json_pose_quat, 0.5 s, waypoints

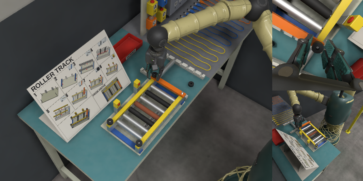R 745 -136 92, 0 0 -100, 100 8 0, 34. Base. Camera 424 652 1151, 27 -51 -82, -88 -47 0
{"arm": {"position": [0.745, -0.136, 0.092], "rotation": [0.001, -0.677, -0.736, 0.000], "gripper": 0.034}, "base": [0.000, 0.000, 0.000]}

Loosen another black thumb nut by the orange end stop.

{"arm": {"position": [0.745, -0.135, 0.092], "rotation": [0.001, -0.955, -0.295, -0.001]}, "base": [-0.001, 0.000, 0.000]}
